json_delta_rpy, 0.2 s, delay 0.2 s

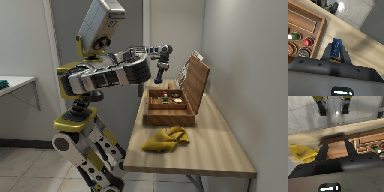R 284 12 963, 0 0 -100, -16 99 0, 52. L 331 405 934, -25 -8 -97, -34 94 0, 28. Base. Camera 494 -969 1311, -18 92 -34, 98 19 -1

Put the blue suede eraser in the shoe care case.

{"left": {"position": {"x": 11.3, "y": -36.5, "z": 0.2}, "rotation": {"roll": -0.2, "pitch": 0.3, "yaw": -16.1}, "grip": 0.17}}
